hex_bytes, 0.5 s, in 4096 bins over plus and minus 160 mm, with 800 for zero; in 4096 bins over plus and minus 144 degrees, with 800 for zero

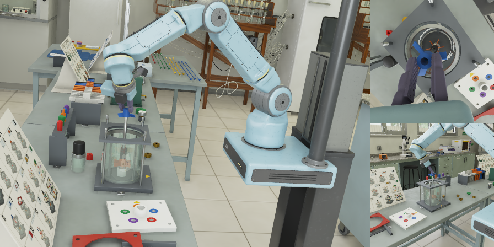R -134 387 1352, 17 86 47, 94 0 -34, 21. Base. Camera 1421, 4 29 96, 99 -12 0

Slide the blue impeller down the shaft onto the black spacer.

65F7FEAE5800800800D96800800800
